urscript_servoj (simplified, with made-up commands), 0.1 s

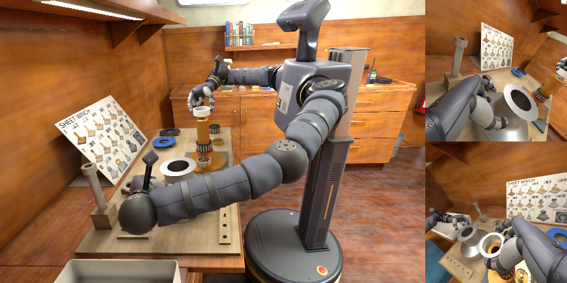R joints 84 41 -74 129 54 -56 112, 460 42 261, -4 79 -61, 100 5 -1, 40, tips 15 9 124, 15 83 126, 7 45 62, -10 43 56, -22 42 51. L joints 74 51 -75 40 150 -90 -25, 581 344 143, -46 -76 -47, -86 51 1, 44, tips 15 -6 125, 15 -87 126, 6 -43 74, -10 -40 66, -21 -40 59. Torso joints 641. Base. Camera 454 867 510, -4 -90 -43, -100 6 -4
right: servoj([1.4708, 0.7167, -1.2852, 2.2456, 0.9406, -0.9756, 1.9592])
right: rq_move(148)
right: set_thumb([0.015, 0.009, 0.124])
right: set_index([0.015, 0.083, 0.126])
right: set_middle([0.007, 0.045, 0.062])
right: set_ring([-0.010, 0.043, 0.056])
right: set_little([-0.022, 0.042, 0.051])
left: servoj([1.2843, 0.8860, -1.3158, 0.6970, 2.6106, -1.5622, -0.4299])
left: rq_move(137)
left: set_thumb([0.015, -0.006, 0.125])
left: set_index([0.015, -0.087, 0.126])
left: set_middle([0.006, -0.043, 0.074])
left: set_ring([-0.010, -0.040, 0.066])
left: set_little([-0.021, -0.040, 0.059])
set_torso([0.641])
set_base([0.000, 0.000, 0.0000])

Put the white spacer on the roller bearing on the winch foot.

right: servoj([1.4497, 0.7127, -1.2965, 2.2419, 0.9202, -0.9502, 1.9350])
right: rq_move(188)
right: set_thumb([0.016, 0.022, 0.124])
right: set_index([0.016, 0.069, 0.125])
right: set_little([-0.021, 0.042, 0.051])
left: servoj([1.2839, 0.8870, -1.3157, 0.7002, 2.6108, -1.5606, -0.4292])
left: rq_move(138)
left: set_thumb([0.015, -0.005, 0.125])
set_base([0.000, 0.000, -0.0003])
